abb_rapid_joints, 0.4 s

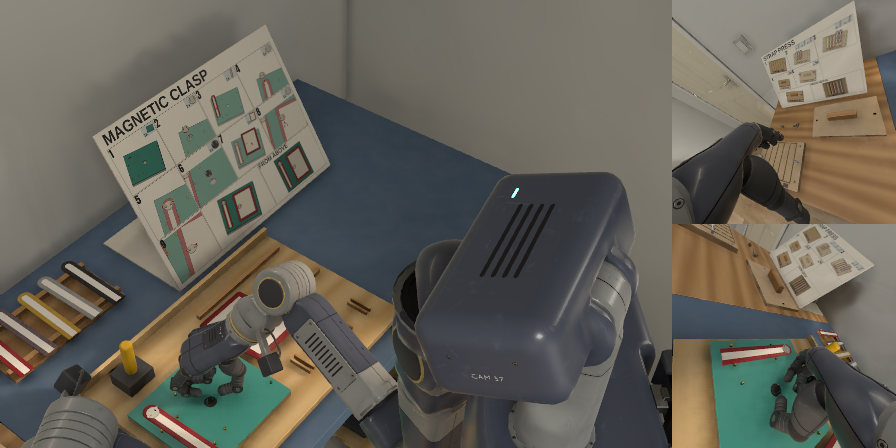R joints 64 9 -16 104 33 -88 -48, 392 -404 34, 3 0 -100, 99 13 3, 11, tips 18 28 106, 17 66 108, 6 43 73, -10 40 65, -22 39 59. L joints -53 64 30 81 -45 -98 7, 547 -42 268, 0 0 -100, -100 0 0, 96, tips 15 12 123, 21 -106 124, 4 -106 125, -13 -107 122, -28 -104 102. Torso joints 582. Base. Camera 206 420 1167, 0 -73 -69, -100 0 0
T_ROB_R: MoveAbsJ [63.8,9.1,-16.1,104.2,33.4,-87.8,-48.4], vmax, fine, tool0;
T_ROB_R: g_MoveTo 11.3;
T_ROB_R: Set_thumb [17.7,28.3,106.3];
T_ROB_R: Set_index [17.3,65.9,108.3];
T_ROB_R: Set_middle [6.3,43.3,72.8];
T_ROB_R: Set_ring [-9.6,40.3,64.9];
T_ROB_R: Set_little [-21.8,39.4,58.8];
T_ROB_L: MoveAbsJ [-53.4,63.9,30.3,81.2,-45.0,-97.7,6.6], vmax, fine, tool0;
T_ROB_L: g_MoveTo 96.0;
T_ROB_L: Set_thumb [15.1,12.0,123.1];
T_ROB_L: Set_index [21.1,-105.7,124.2];
T_ROB_L: Set_middle [4.0,-106.2,125.3];
T_ROB_L: Set_ring [-12.5,-106.9,121.5];
T_ROB_L: Set_little [-28.1,-104.4,102.2];
Set_torso [582.3];
Set_base [0.0,0.0,0.0];

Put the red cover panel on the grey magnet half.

T_ROB_R: MoveAbsJ [72.1,27.2,-16.6,85.4,47.7,-104.2,-68.5], vmax, fine, tool0;
T_ROB_R: g_MoveTo 11.9;
T_ROB_R: Set_thumb [17.7,28.4,107.0];
T_ROB_R: Set_index [17.3,65.9,107.3];
T_ROB_R: Set_middle [6.3,43.3,73.8];
T_ROB_R: Set_ring [-9.6,40.5,65.7];
T_ROB_R: Set_little [-20.8,39.4,59.8];
